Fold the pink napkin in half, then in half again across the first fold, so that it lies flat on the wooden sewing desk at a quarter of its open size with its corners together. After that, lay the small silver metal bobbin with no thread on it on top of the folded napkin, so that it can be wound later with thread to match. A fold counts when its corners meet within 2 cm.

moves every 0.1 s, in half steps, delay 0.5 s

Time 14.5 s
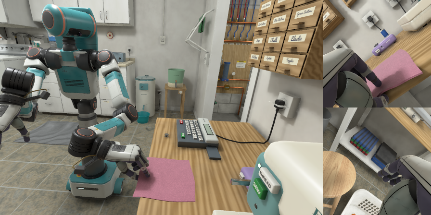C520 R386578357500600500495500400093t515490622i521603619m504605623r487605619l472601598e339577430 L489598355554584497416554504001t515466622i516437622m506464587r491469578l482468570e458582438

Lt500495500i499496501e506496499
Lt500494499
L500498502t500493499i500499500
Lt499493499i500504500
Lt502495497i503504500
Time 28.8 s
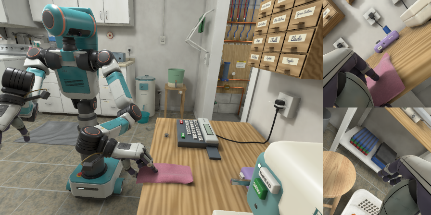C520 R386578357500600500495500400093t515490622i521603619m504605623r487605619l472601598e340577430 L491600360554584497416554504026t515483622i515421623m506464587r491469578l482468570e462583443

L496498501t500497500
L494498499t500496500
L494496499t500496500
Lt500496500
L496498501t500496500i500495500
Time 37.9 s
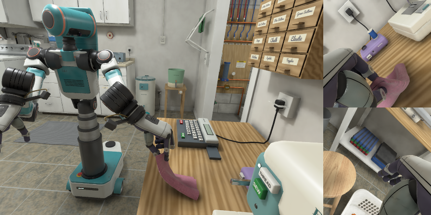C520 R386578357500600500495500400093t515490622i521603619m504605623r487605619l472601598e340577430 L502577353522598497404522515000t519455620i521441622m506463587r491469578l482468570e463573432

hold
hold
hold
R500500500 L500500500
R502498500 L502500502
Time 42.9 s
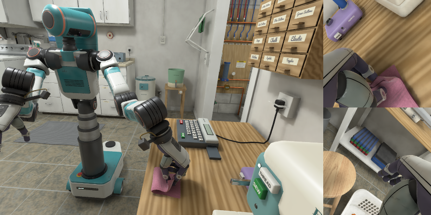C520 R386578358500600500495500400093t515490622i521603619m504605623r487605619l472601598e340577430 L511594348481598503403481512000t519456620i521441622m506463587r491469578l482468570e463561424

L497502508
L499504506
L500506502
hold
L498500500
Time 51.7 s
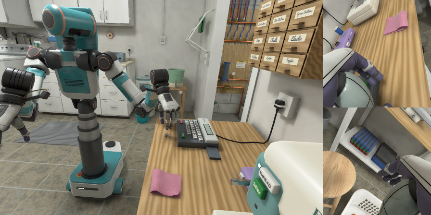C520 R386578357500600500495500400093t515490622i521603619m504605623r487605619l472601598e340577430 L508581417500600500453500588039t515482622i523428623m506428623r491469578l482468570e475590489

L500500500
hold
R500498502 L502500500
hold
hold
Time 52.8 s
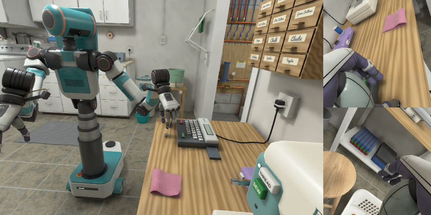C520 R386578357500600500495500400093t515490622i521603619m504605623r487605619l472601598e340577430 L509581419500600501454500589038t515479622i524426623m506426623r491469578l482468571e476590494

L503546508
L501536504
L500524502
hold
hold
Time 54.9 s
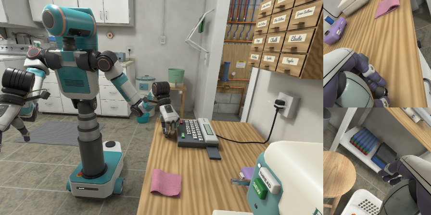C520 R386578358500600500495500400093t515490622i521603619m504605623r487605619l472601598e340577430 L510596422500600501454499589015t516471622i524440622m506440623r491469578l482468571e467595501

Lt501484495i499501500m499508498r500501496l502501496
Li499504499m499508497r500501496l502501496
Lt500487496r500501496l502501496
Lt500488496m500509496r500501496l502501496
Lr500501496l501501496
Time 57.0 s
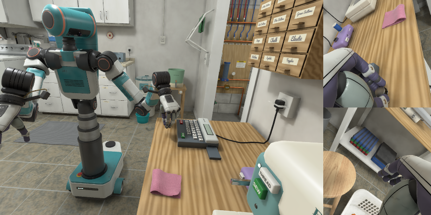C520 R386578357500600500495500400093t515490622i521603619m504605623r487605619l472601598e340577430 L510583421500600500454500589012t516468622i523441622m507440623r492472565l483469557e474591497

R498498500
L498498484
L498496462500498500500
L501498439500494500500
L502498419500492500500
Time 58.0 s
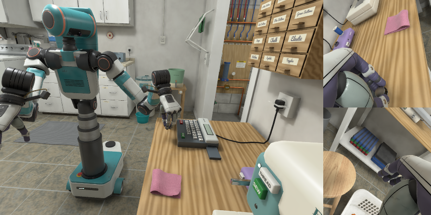C520 R386578357500600500495500400093t515490622i521603619m504605623r487605619l472601598e340577430 L510582411500600501452499588012t516468622i523441622m507440623r492472564l483469557e479587492

L499500399498492498500
L500504401498492500500
L500512405498494500500
L499522413498496498500
L499532421498496498500
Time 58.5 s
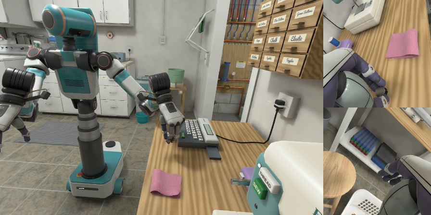C520 R386578358500600500495500400093t515490622i521603619m504605623r487605619l472601598e340578430 L510581383499600501445499584012t515468622i523441622m506441623r492472564l483469557e485579472

L499538437
L498542458
L497538478498500500500
L497532492
L500520500
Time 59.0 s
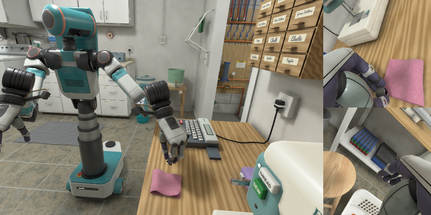C520 R386578358500600500495500400093t515490622i521603619m504605623r487605619l472601598e340578430 L510585357500600501440499580012t515469622i523441622m506441623r492472564l483469557e482572451

Lt501485495m500508497
hold
L498500500
hold
hold
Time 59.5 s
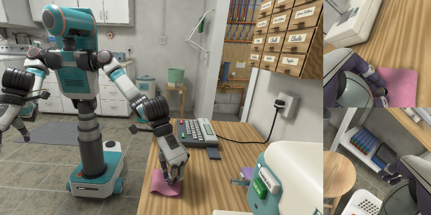C520 R386578357500600500495500400093t515490622i521603619m504605623r487605619l472601598e340577430 L510595349500600501439499580012t515469622i523441622m506441623r492472564l483469557e477572444

hold
Lt501486495r499499499
Lt500496498i500496501m499499499r499500502l500500502
Lt499514501i501481502m500487500r499499505l500500508
Lt499523500i502474501m500476500r499498511l500501511
Lt499527500i500479500m500478500r500498509l500499511
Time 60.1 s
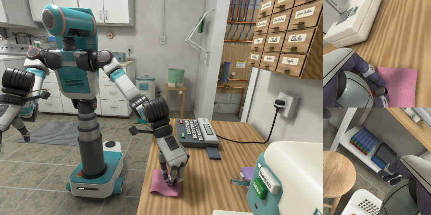C520 R386578358500600500495500400093t515490622i521603619m504605623r487605619l472601598e340577430 L510596349500600501439499580012t516468622i523441622m507440624r492472564l483469557e477572445

Lt500521499i500485499m499477499l500499507
Lt500515498r500499503l500498504
Lt500505499m500494499r500499502
L502498502t500499500m500501500l500499502
Lt500495501i499502500m500504500
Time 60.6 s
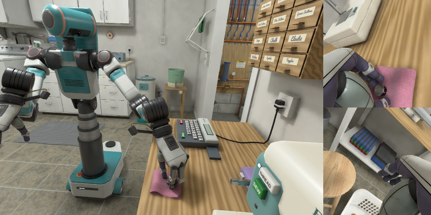C520 R386578358500600500495500400093t515490622i521603619m504605623r487605619l472601598e340577430 L510596349500600501440499580035t515477623i524425624m507429624r492471570l482469562e477572445

R498498500 L500496500t500487501i499507501m500507500r500501496l501501498
R498498500 Lt500499500i500499500m500501500r500501500l501500501
L498496500m500498500r500500501
L498494500m500497500
L500488500
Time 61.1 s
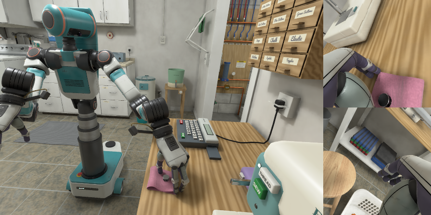C520 R386578357500600500495500400093t515490622i521603619m504605623r487605619l472601598e340577430 L510596349500600501439499580073t515497621i524410623m506408623r492468578l482468570e477572445

L500480500
L500472502
L500458502
L496442503
L479428507
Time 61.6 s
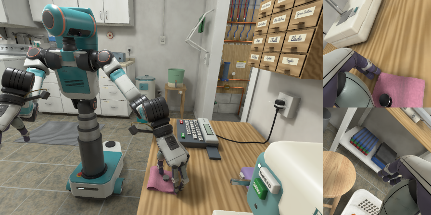C520 R386578357500600500495500400093t515490622i521603619m504605623r487605619l472601598e340577430 L510595349500600501439499580069t515494622i524410623m506410623r492468578l482468571e477572444

L459422512
R500500500 L440432519
R498500500 L423442523
R498498500 L415448525
L417450524
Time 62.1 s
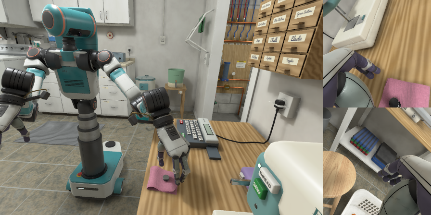C520 R387578358500600500495500400093t515490622i521603619m504605623r487605619l472601598e340577430 L510583350500600500439500579069t515494622i524410623m506410623r492468579l482468571e479568442

L432460522
R502500502 L454470519
R502500502 L475484512
hold
hold
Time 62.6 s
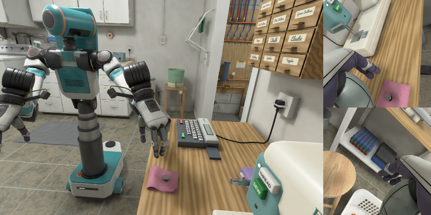C520 R386578357500600500495500400093t515490622i521603619m504605623r487605619l472601598e340577430 L490566355500600500439500580069t515495622i524410623m506410623r492468579l482468571e476568439

hold
L500498500
hold
hold
hold
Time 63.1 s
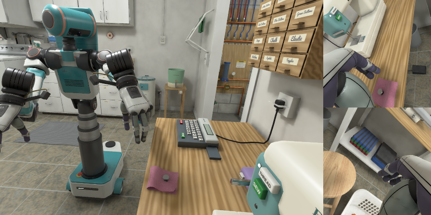C520 R386578357500600500495500400093t515490622i521603619m504605623r487605619l472601598e340577430 L482561358500600500439500580069t515495622i524410623m506410623r492468579l482468571e474568438

hold
hold
hold
hold
hold
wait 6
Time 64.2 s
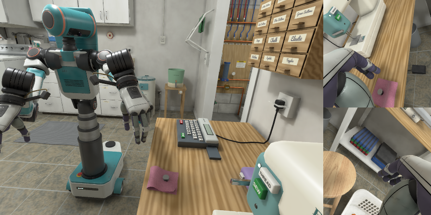C520 R386578357500600500495500400093t515490622i521603619m504605623r487605619l472601598e340577430 L482561358500600501439499580069t515495622i524410623m506410623r492468579l482468571e474568438

hold
hold
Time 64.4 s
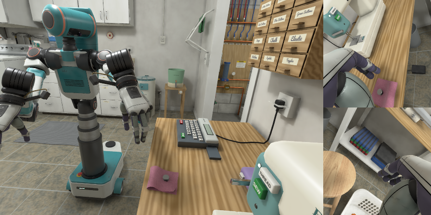C520 R386578358500600500495500400093t515490622i521603619m504605623r487605619l472601598e340577430 L481560358500600501440499580069t515495622i524410623m506410623r492468579l482468571e474568437

hold
R500498500
hold
hold
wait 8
L498498502
done
